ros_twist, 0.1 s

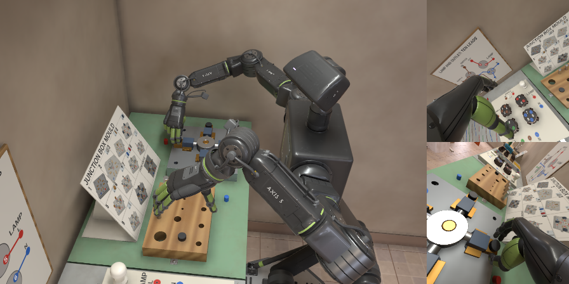R 494 -320 88, 1 0 -100, 15 99 0, 37, tips 15 21 124, 24 72 125, 6 72 125, -10 41 64, -21 39 58. L 353 389 470, 0 0 -100, -100 0 0, 96, tips 15 12 123, 21 -106 124, 4 -106 125, -13 -107 122, -28 -104 102. Base. Camera 255 1014 1173, 5 -77 -63, -100 -9 3

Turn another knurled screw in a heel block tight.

right_twist: {linear: {x: -0.005, y: -0.003, z: -0.001}, angular: {x: -0.07, y: 0.01, z: 1.04}}
right_gripper: {position: 0.036}
right_thumb: {thumb_x: 0.001, thumb_y: 0.016, thumb_z: 0.006}
right_index: {index_x: 0.000, index_y: 0.000, index_z: 0.000}
right_middle: {middle_x: 0.000, middle_y: 0.000, middle_z: 0.000}
right_ring: {ring_x: 0.000, ring_y: 0.000, ring_z: 0.000}
right_little: {little_x: 0.000, little_y: 0.000, little_z: 0.000}
left_twist: {linear: {x: 0.003, y: 0.002, z: -0.002}, angular: {x: 0.00, y: 0.00, z: 0.00}}
left_gripper: {position: 0.096}
left_thumb: {thumb_x: 0.000, thumb_y: 0.000, thumb_z: 0.000}
left_index: {index_x: 0.000, index_y: 0.000, index_z: 0.000}
left_middle: {middle_x: 0.000, middle_y: 0.000, middle_z: 0.000}
left_ring: {ring_x: 0.000, ring_y: 0.000, ring_z: 0.000}
left_little: {little_x: 0.000, little_y: 0.000, little_z: 0.000}
cmd_vel: {linear: {x: 0.000, y: 0.000}, angular: {z: 0.00}}
